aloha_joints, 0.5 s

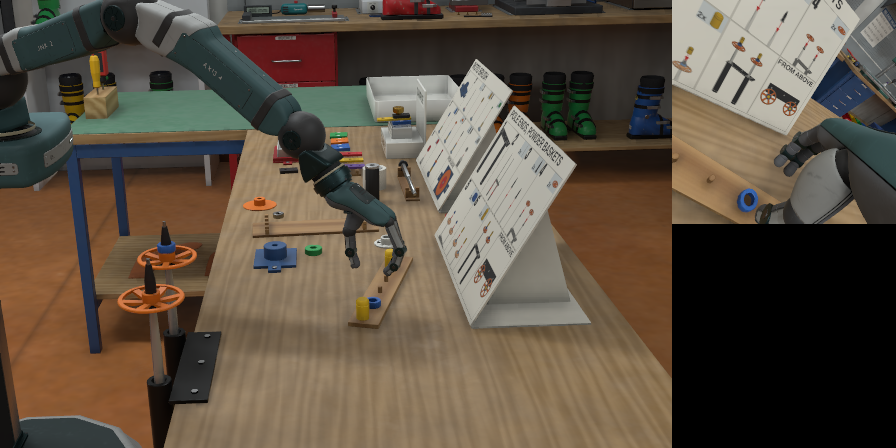R joints 26 63 63 17 0, 732 -311 85, 0 0 -100, 90 -44 0, 44, tips 15 17 124, 24 77 125, 6 76 126. Torso joints 618. Base. Camera 644 -1673 631, 2 94 -33, 100 -3 -2
[0.453, 1.097, 1.106, 0.294, -0.001, 0.46, 0.015, 0.017, 0.124, 0.024, 0.077, 0.125, 0.006, 0.076, 0.126, 0.618, 0.000, 0.000, 0.000]

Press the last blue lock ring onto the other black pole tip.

[0.453, 1.209, 1.058, 0.226, -0.004, 0.46, 0.015, 0.017, 0.124, 0.024, 0.077, 0.125, 0.006, 0.076, 0.126, 0.618, 0.000, 0.000, 0.000]
